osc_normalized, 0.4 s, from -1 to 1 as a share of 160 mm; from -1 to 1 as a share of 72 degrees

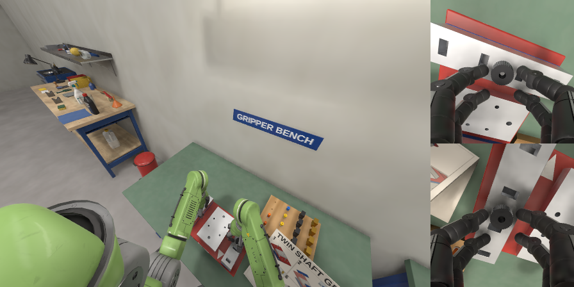R 366 0 139, 0 0 -100, -8 100 0, 34, tips 19 -25 146, 18 26 147, -18 25 146, -18 -25 146. L 429 218 140, 0 0 -100, 100 1 0, 35, tips 19 26 147, 18 -25 147, -18 -24 146, -18 24 147. Base. Camera 113 29 896, 72 25 -64, 33 -94 0

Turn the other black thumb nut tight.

[-0.050, 0.076, 0.004, 0.005, 0.003, 0.683, 0.46, 0.000, 0.000, 0.000, 0.000, 0.000, 0.000, 0.000, 0.000, 0.000, 0.000, 0.000, 0.000, 0.078, 0.046, 0.002, 0.004, 0.002, 0.683, 0.45, 0.000, 0.000, 0.000, 0.000, 0.000, 0.000, 0.000, 0.000, 0.000, 0.000, 0.000, 0.000, 0.000, 0.000, 0.000]
